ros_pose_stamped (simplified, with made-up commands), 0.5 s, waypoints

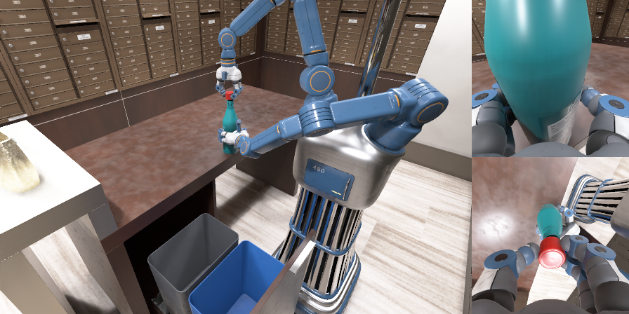R 190 -490 1156, -2 2 -100, -26 96 3, 25, tips 0 -25 115, 15 22 117, -16 23 117. L 188 -484 962, -45 -88 -14, -89 45 1, 70, tips 0 47 116, 15 -45 117, -15 -47 117. Camera 1000 219 1539, -64 -53 -56, -64 77 0
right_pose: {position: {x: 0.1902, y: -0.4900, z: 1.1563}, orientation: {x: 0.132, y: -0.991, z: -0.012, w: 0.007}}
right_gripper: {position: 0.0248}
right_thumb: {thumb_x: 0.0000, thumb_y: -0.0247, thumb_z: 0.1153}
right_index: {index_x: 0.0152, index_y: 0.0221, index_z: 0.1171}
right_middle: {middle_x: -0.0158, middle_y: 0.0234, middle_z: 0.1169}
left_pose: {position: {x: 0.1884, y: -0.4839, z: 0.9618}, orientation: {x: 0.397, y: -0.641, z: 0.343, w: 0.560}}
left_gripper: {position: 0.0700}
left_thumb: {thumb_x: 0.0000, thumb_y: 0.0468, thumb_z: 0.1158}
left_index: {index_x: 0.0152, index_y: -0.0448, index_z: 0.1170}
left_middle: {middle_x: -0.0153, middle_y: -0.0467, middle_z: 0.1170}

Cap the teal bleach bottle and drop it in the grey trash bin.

right_pose: {position: {x: 0.1870, y: -0.4903, z: 1.1463}, orientation: {x: 0.132, y: -0.991, z: -0.012, w: 0.007}}
right_gripper: {position: 0.0101}
right_thumb: {thumb_x: 0.0000, thumb_y: -0.0156, thumb_z: 0.1111}
right_index: {index_x: 0.0136, index_y: 0.0159, index_z: 0.1147}
right_middle: {middle_x: -0.0121, middle_y: 0.0135, middle_z: 0.1121}
left_pose: {position: {x: 0.1886, y: -0.4841, z: 0.9617}, orientation: {x: 0.397, y: -0.641, z: 0.343, w: 0.560}}
left_gripper: {position: 0.0554}
left_thumb: {thumb_x: 0.0000, thumb_y: 0.0302, thumb_z: 0.1129}
left_index: {index_x: 0.0152, index_y: -0.0320, index_z: 0.1152}
left_middle: {middle_x: -0.0152, middle_y: -0.0320, middle_z: 0.1152}
